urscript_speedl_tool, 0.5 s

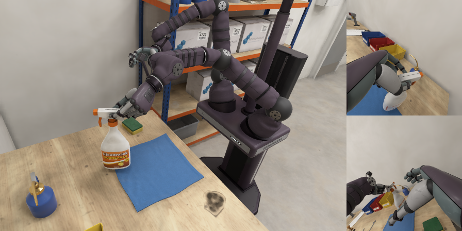R -69 417 942, 17 23 -96, -93 -28 -23, 114, tips 15 -24 137, 21 109 141, 4 109 141, -13 110 136, -28 111 118. L -157 449 612, -79 61 -5, -6 0 100, 6, tips 15 -28 139, 16 -60 140, 7 -37 66, -9 -37 58, -23 -35 52. Camera 737, 6 59 81, 100 -10 0

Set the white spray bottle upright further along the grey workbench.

speedl(in_tool([0.000, 0.000, 0.000, 0.00, 0.00, 0.00]), a=5) # right
rq_move(0) # right
set_thumb([0.000, 0.000, 0.000]) # right
set_index([0.000, 0.000, 0.000]) # right
set_middle([0.000, 0.000, 0.000]) # right
set_ring([0.000, 0.000, 0.000]) # right
set_little([0.000, 0.000, 0.000]) # right
speedl(in_tool([0.052, 0.202, 0.067, -0.31, 0.00, 0.23]), a=5) # left
rq_move(255) # left
set_thumb([0.000, 0.000, 0.000]) # left
set_index([0.000, 0.000, 0.000]) # left
set_middle([0.000, 0.000, 0.000]) # left
set_ring([0.000, 0.000, 0.000]) # left
set_little([0.000, 0.000, 0.000]) # left
